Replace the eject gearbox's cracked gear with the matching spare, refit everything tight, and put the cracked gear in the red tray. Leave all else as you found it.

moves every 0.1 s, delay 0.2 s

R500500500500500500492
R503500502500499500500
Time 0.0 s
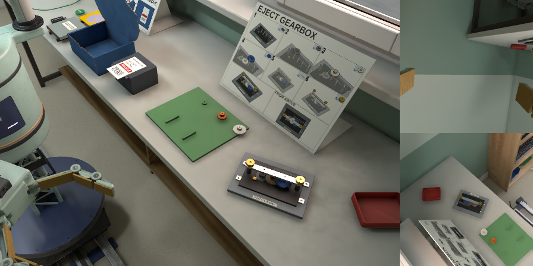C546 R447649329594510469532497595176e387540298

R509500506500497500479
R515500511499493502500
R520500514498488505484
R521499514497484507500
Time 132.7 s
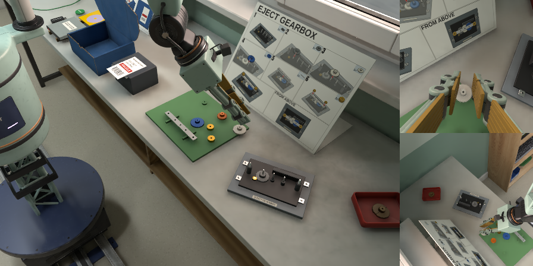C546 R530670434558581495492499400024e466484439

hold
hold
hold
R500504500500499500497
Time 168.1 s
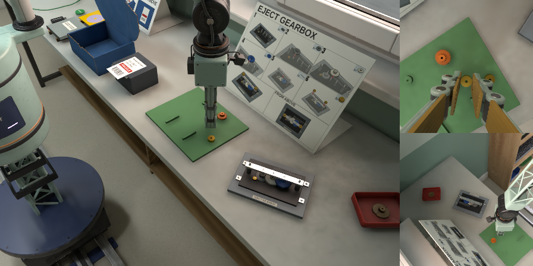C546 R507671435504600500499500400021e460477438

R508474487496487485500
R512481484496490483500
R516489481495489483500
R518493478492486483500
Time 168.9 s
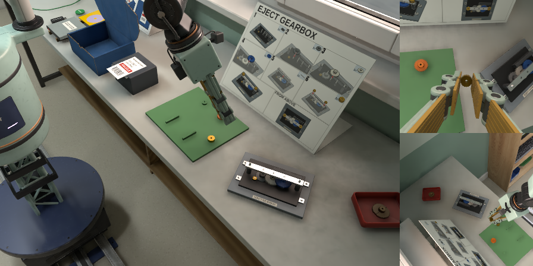C546 R518659421546588494542472414021e452469430

R518501480479471495500
R520501480478472499500
R520501480478472502500
R519500481479472504500
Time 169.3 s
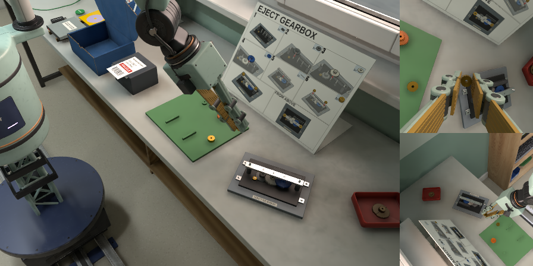C546 R526659412556582491570447451021e456474425

R519499480480472505500
R520499480480472508500
R522499479484474512500
R524498478489478515500
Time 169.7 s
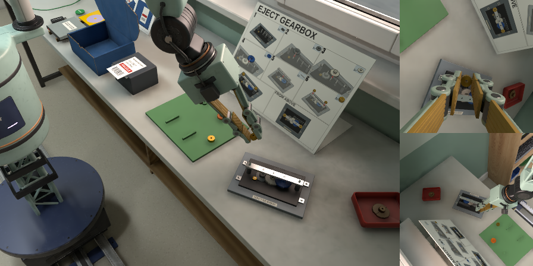C546 R535659404553584489585447503021e456475420

R525498475493483517500
R526498476497487518500
R524498478498485517500
R521498476497479515500
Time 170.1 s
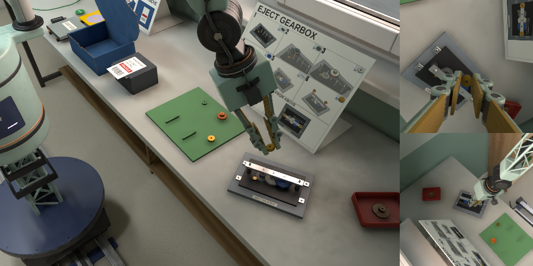C546 R545659395533594492590471533021e458479416

R520500481497474512500
R521503481497471512500
R521505480499470512500
R521510480500474511500
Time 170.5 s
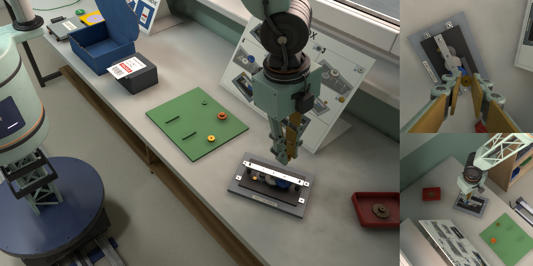C546 R555658385513599497575492566021e465490410

R519514482501482508500
R512516489500491503500
R504513496500497499500
R500507500
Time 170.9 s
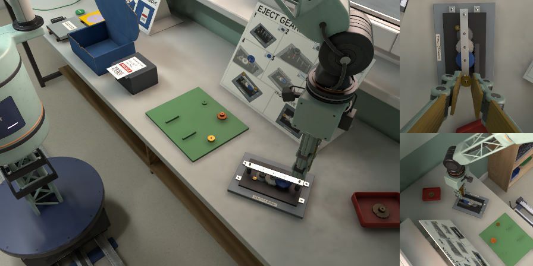C546 R562663377498600501553500584021e474507404

R500505501
hold
R500501500500500501500
hold
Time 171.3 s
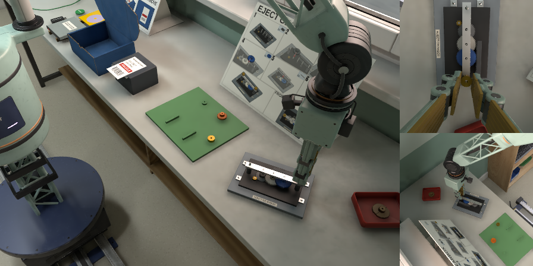C546 R562666378501600500553499585021e474507404

hold
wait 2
R500501500
R500503501
R500504501
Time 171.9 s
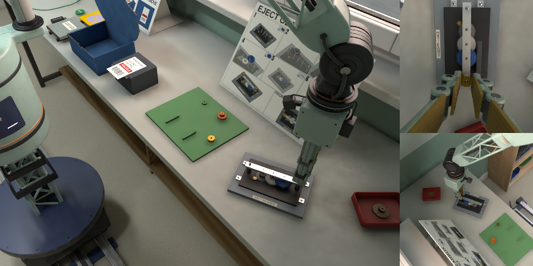C546 R562666377500600500553500585021e474507404

R500504500
R500504500
R500505500
R500504500
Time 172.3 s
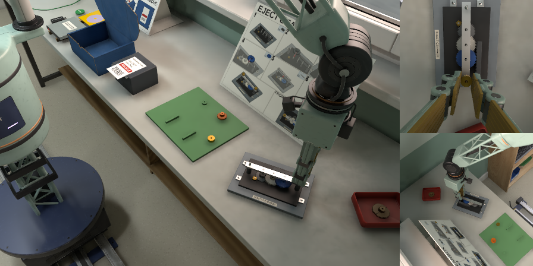C546 R562667378500600500553500585021e475509404

R500500500500500500500
hold
hold
hold
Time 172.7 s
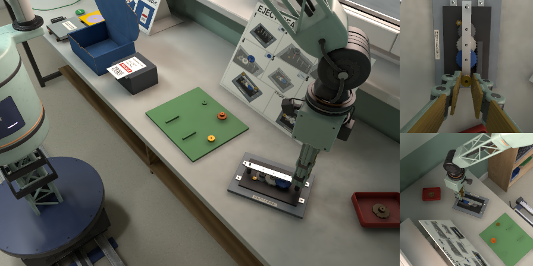C546 R562668378500600500553500585021e475509404

hold
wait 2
R500501500
R500502500500503499500
R500502500500517499500
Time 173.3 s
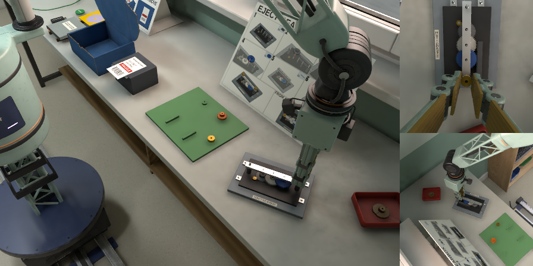C546 R562668378500600500553500585021e475509404

R500502500500532500500
R501502500500540501500
R500502500500541500500
R500502500500541500500
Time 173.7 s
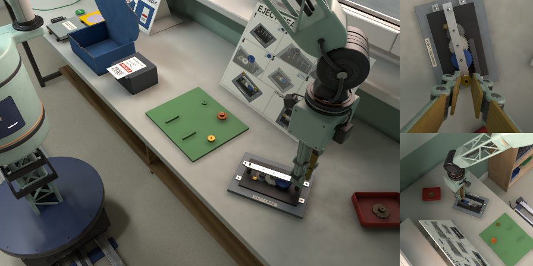C546 R562668378500600500582500557021e475509404

R500502500500541500500
R500502500500541500500
R500502500500540500500
R500502500500540500500
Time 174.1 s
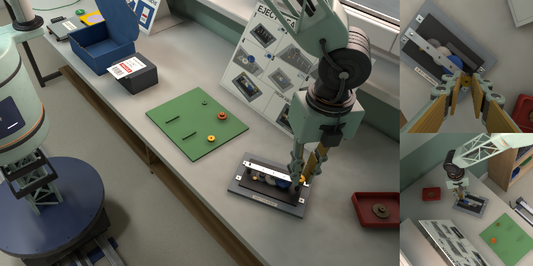C546 R562668378500600500600500498021e475509404

R500502500500541500500
R500502500500541500500
R500502500500540500500
R500502500500540500500
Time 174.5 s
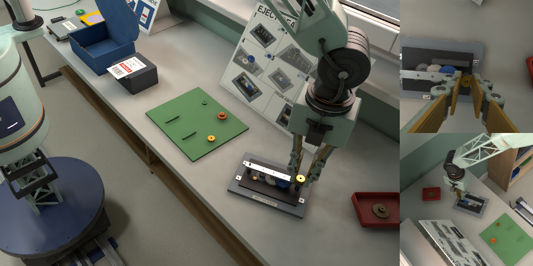C546 R562668378500600500581500441021e475509404

R500502500500541500500
R500502500500541500500
R500502500500541500500
R500502500500540500500
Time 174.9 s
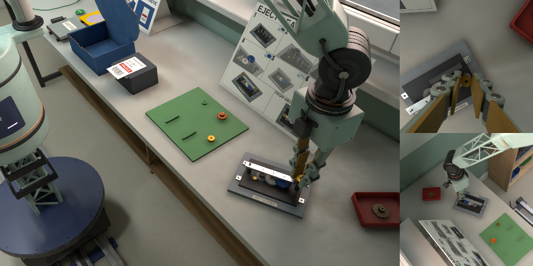C546 R562668378500600500531500405021e475509404

R500502500500540500500
R500502500500540500500
R500502500500541500500
R500502501500541500500
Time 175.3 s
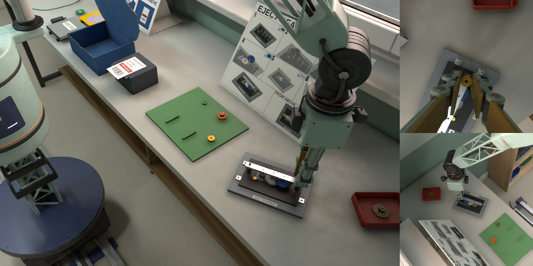C546 R562668377500600500471500404021e475509404

R500502501500540500500
R500502501500540500500
R500502500500541500500
R500502500500541500500
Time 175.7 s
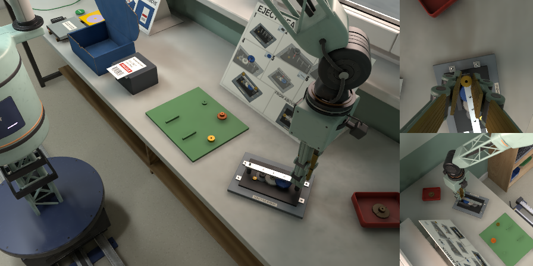C546 R562668377500600500421500439021e475509404

R500502501500540500500
R500502501500540500500
R500502501500541500500
R500502501501541500500
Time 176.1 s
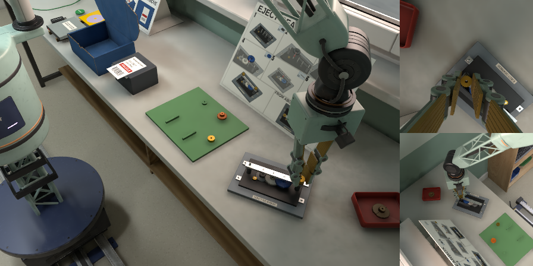C546 R562668377500600500400500496021e475509404

R500502501501541500500
R500502501500540500500
R500502501500540500500
R500502501500541500500
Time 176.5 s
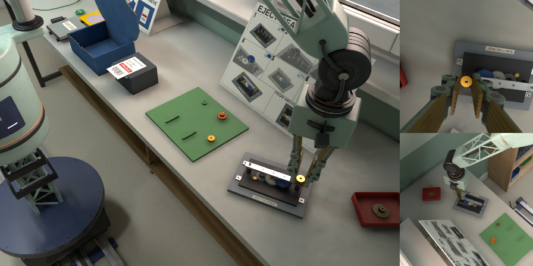C546 R562668377500600500416500555021e475509404

R500502501500541500500
R500502501500541500500
R500502501500540499500
R500502500500540499500
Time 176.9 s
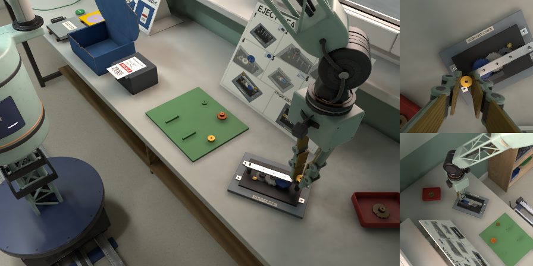C546 R562668378500600500464500593021e475509404

R500501500501532500500
R501501500501515501500
hold
R500501501
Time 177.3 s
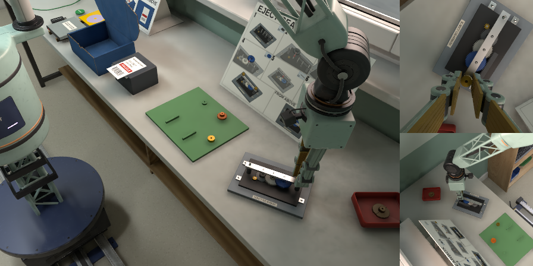C546 R562669377499600500507500600021e475510404

R500501501500500499500
hold
hold
R500501500500500500510
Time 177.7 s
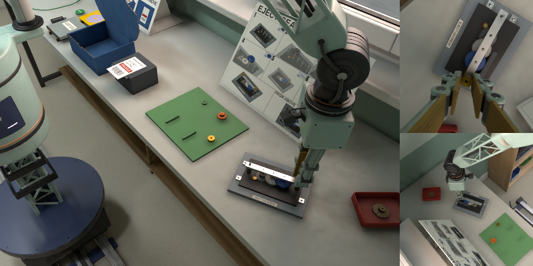C546 R562669378500600500507500600021e475509404

R500501500500500500507
hold
hold
R500500500500491500500
